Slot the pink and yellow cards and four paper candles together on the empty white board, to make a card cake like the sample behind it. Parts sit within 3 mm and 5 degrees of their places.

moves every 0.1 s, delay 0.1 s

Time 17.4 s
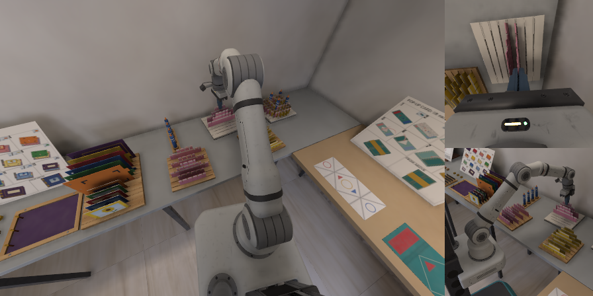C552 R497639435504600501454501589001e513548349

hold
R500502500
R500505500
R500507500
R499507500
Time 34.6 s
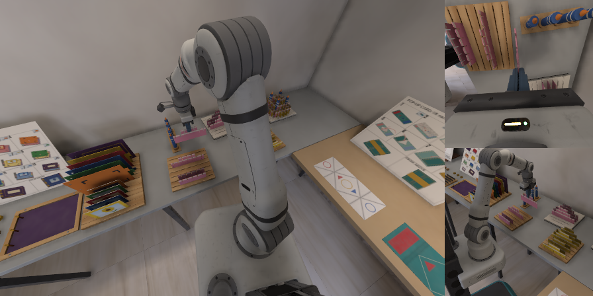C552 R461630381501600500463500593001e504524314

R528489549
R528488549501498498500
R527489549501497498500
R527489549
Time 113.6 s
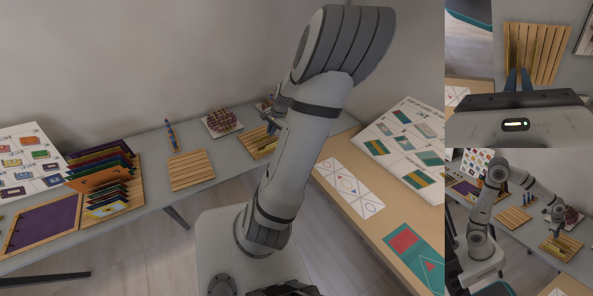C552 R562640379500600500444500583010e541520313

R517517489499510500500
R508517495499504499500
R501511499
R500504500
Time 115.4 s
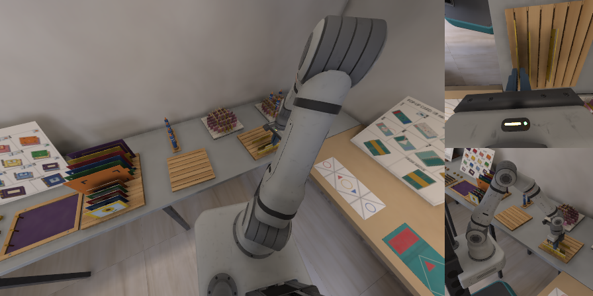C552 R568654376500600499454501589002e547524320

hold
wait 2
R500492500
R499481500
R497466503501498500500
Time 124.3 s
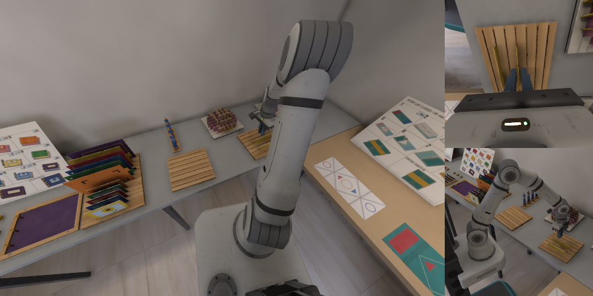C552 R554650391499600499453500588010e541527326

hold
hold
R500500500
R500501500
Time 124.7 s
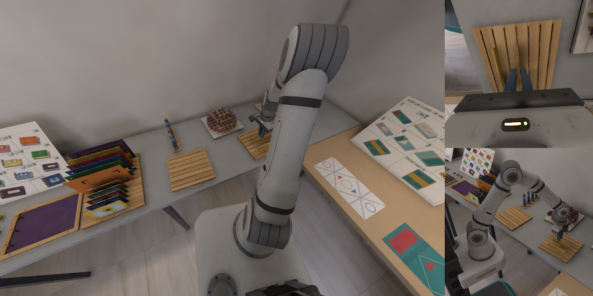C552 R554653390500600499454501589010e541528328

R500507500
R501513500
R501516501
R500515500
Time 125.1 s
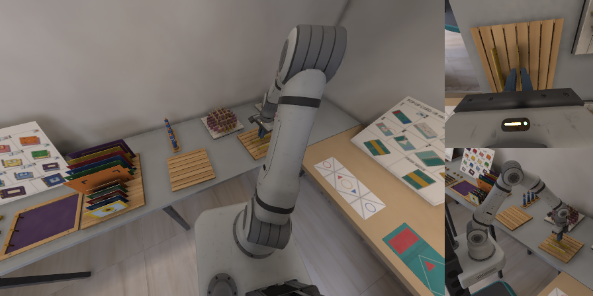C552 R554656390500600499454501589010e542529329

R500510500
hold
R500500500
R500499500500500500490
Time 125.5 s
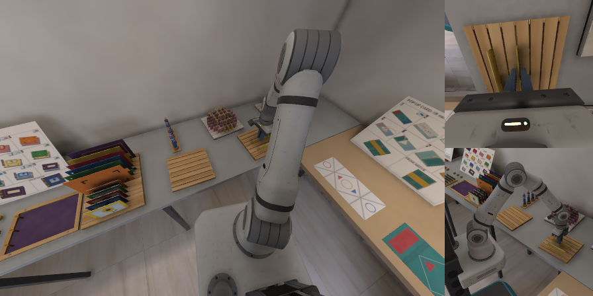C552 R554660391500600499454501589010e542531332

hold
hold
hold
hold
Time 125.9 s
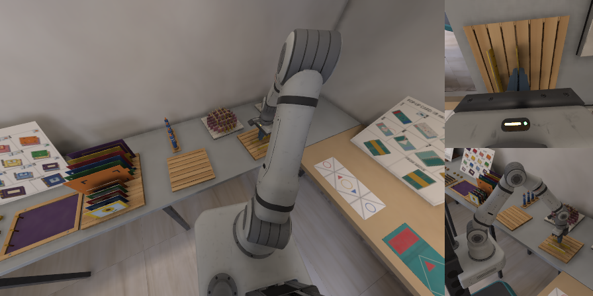C552 R554660391500600499454501589001e542531332

hold
R500492499
R499481499
R498467500501499500500
R495458502500497500500
R486460506500491500500
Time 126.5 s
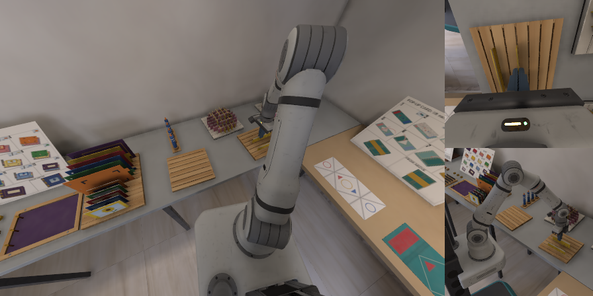C552 R554653390500600499453500588001e541528328

R476469510500485500500
R470481512500481500500
R469488513500480500500
R469492513500479500500
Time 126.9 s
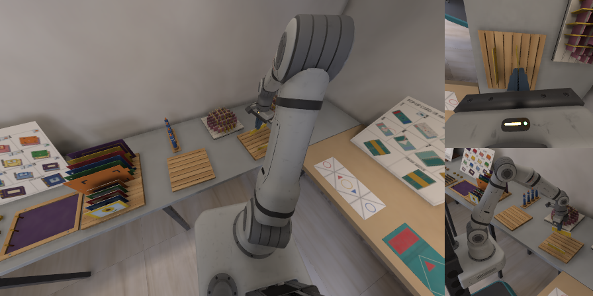C552 R546640394500600499438500579001e536524322

R469492512500479500500
R469493512500480500500
R469492512500480500500
R469493513500480500500
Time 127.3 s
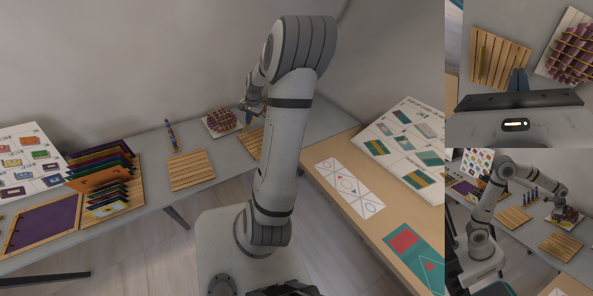C552 R533637399500600499418501558001e531525324

R469492513500480501500
R469492512500480501500
R469492512500480500500
R469493512500480500500
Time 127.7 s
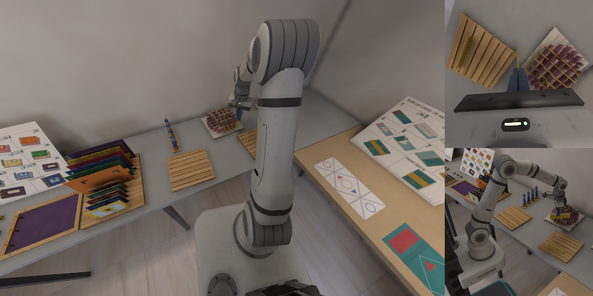C552 R521634404500600499405500532001e526526326

R469493513500480500500
R470492513500480500500
R469492512500480500500
R469492512500480501500
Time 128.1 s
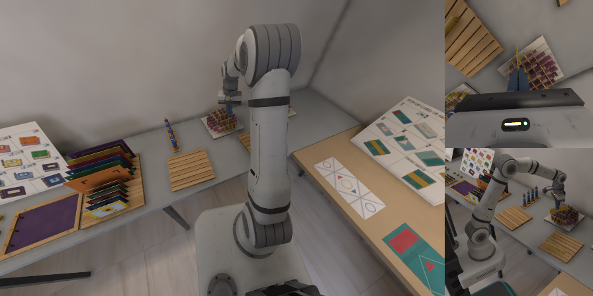C552 R508631409501600499400501504001e521529329

R469493512500480501500
R469493513500480500500
R469495512500480500500
R472505511500481500500
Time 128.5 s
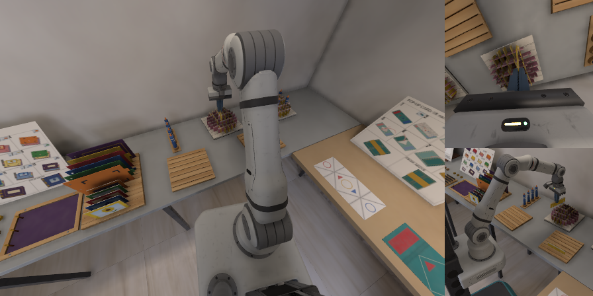C552 R495628415501600499403500476001e515532333

R475518510500484500500
R484532507500490500500
R493538503500495500500
R499533500
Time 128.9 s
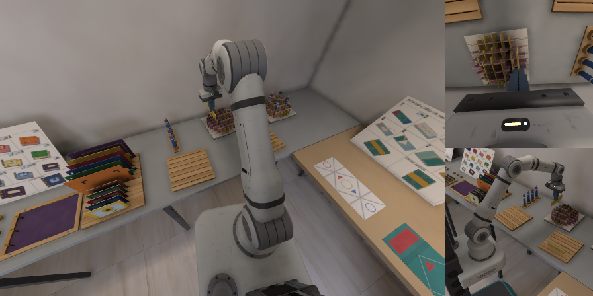C552 R486634419501600499411500455001e510538338

R500523499
R500512500
R501504500
hold
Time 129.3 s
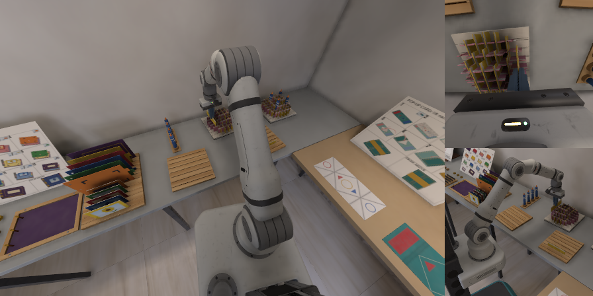C552 R485645419501600499411500454001e509541342

hold
R500504500
R500508500
R500511500
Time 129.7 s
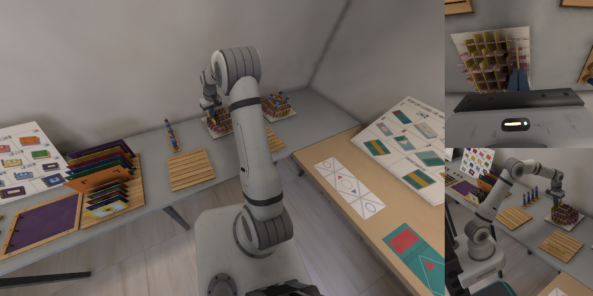C552 R485645419501600499411500454001e509542342

R500511500
R500511500
R500512500
R500513499
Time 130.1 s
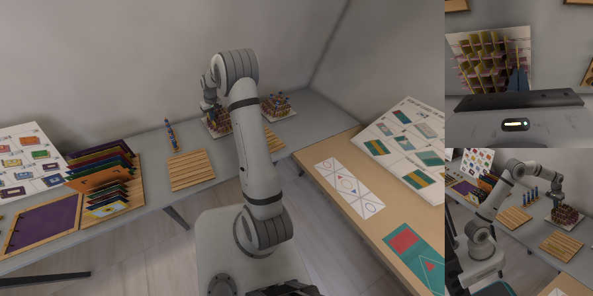C552 R485650419501600499411500454001e508543344

R500513499
R500513500
R500512500
R501508500
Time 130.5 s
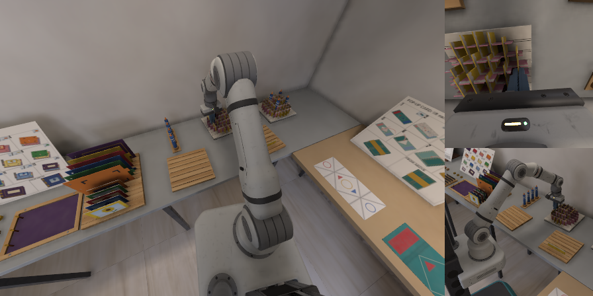C552 R485655419501600499411500454001e508545345

hold
hold
R500502500
R500493499500500501510
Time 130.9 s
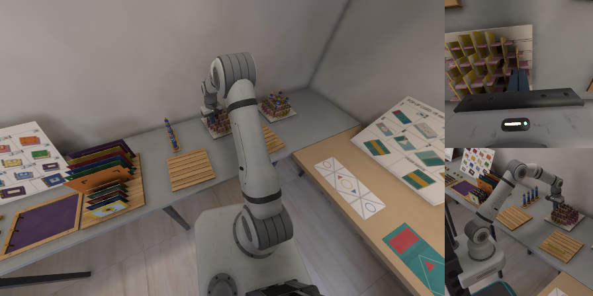C552 R485657419501600499411500454001e508546346

R500493500500500500509
R500496500500500500500
hold
R500500500
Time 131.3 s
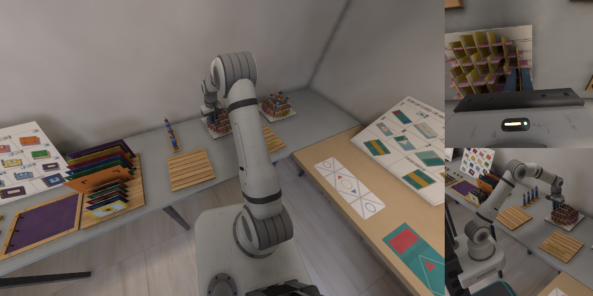C552 R485655419501600499411500454010e508545345

hold
hold
hold
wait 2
R500491500
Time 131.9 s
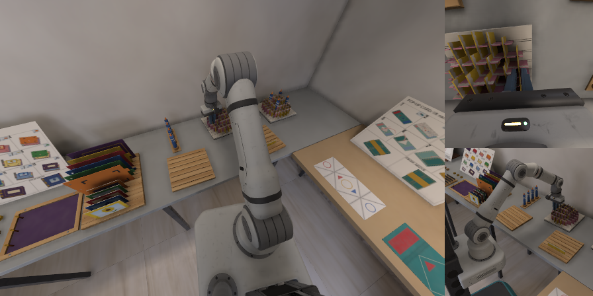C552 R485655419501600499411500454010e508545345

R500482500
R500468500
R501459499
R505453497500503500500
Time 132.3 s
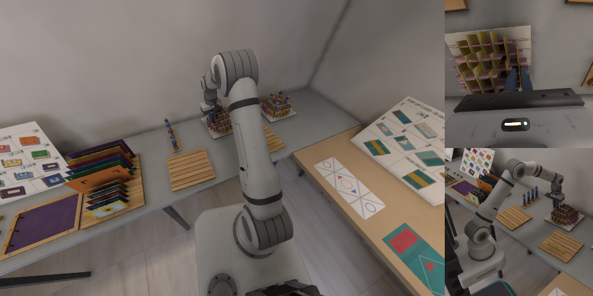C552 R485651419501600499411500454010e509543343

R511456494500507500500
R520471489500512500500
R528488485500516500500
R532502482499519500500
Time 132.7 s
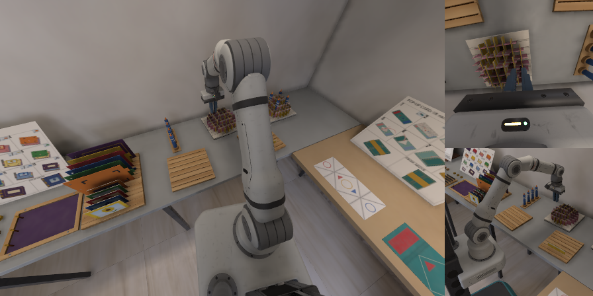C552 R490632417500600500408500462010e512535336

R533506483499520500500
R533507483500520500500
R533507482500520500500
R534507482500520500500
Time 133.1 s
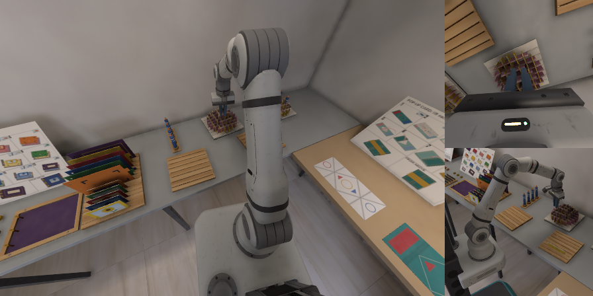C552 R503634410500600499401500488010e519530330

R533508483500520500500
R533508483500520499500
R533507482500520499500
R533507482500519500500
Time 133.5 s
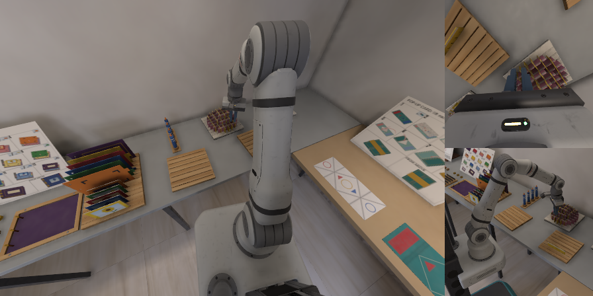C552 R516637402500600499401500517010e524527326

R533507483500519500500
R533507483499520500500
R533507483500520500500
R533508482500520500500
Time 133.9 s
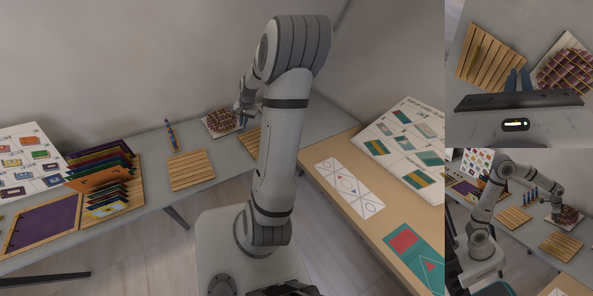C552 R529640395500600499410500543010e530524323

R533507482500520499500
R533507482499520499500
R533508483500519500500
R534508483500519500500
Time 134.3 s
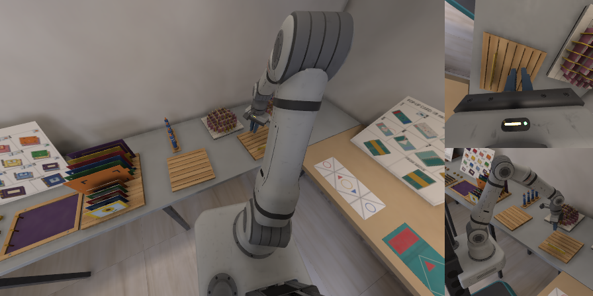C552 R543643388500600499426500567010e535523319

R533508483500519500500
R530511484500518499500
R526515486500516499500
R516518491500510500500
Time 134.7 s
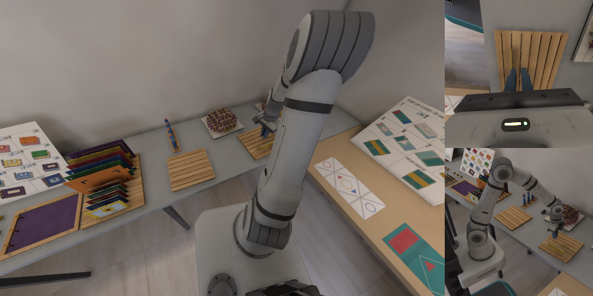C552 R556647381499600500446500584010e541522318

R507517496500504500500
R502511499
R500504500
hold
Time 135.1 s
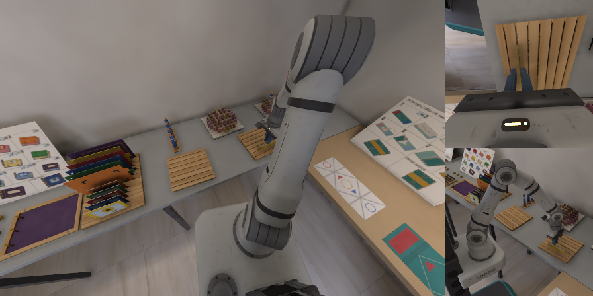C552 R560653379500600499454500589010e544524321

hold
R499507500
R499514499
R500517499
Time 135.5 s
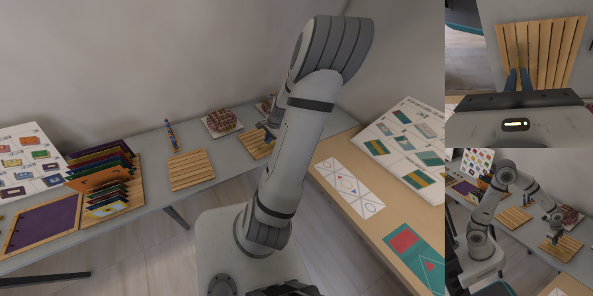C552 R560654379500600500454500589010e544525321

R500515500
R500509500
hold
hold
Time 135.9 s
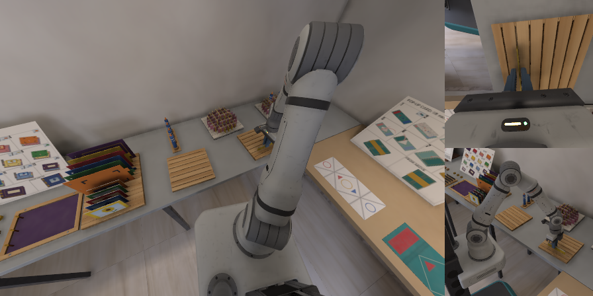C552 R560660379500600499454500589010e545527325

R500500500500500500490
R500500500
hold
hold
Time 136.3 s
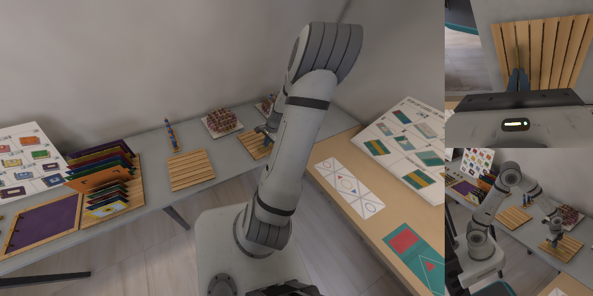C552 R560660379500600499454500589002e545527325

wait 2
R500492500
R500482500
R497469503500497500500
R494463508500494500500
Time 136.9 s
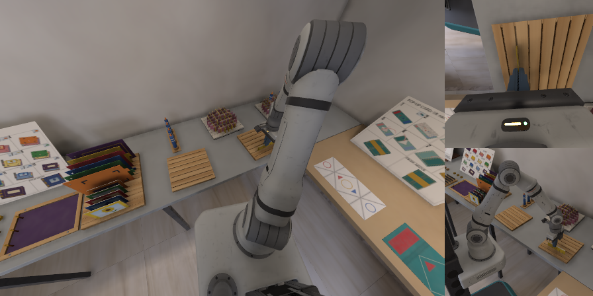C552 R560657379500600499454500589001e544526323

R488467515500488500500
R484477521500484500500
R482486524499481500500
R482490525499481500500
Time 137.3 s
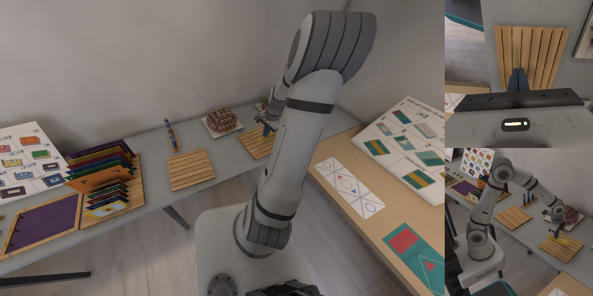C552 R556644384500600500441500581001e540523318

R481492524500480500500
R481493524501480500500
R481492524500480500500
R482492524500481500500
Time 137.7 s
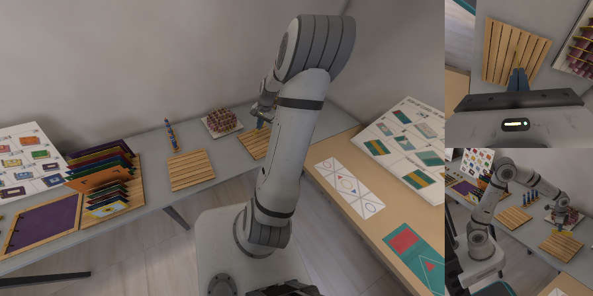C552 R548641394500600499421501561001e537525322

R482492524500481500500
R481492524500481500500
R481492524500481501500
R481492525500481501500
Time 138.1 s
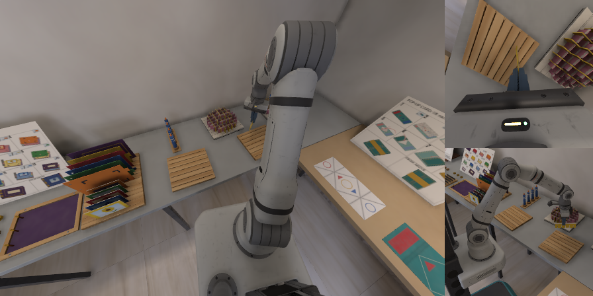C552 R542638403501600499409501541001e534527328

R482492524500480500500
R482492524501480500500
R481492524501481500500
R481492524500481500500
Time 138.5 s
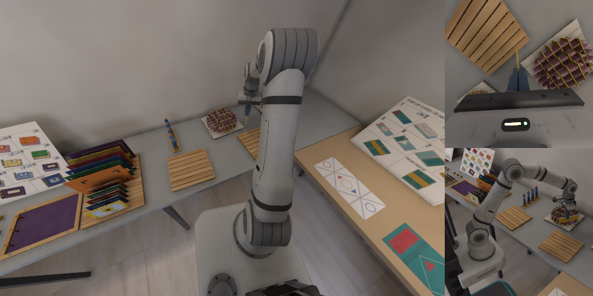C552 R533634414500600499401501511001e531531333

R481492524500481500500
R482492525500480500500
R482492524501480500500
R482494524500481500500
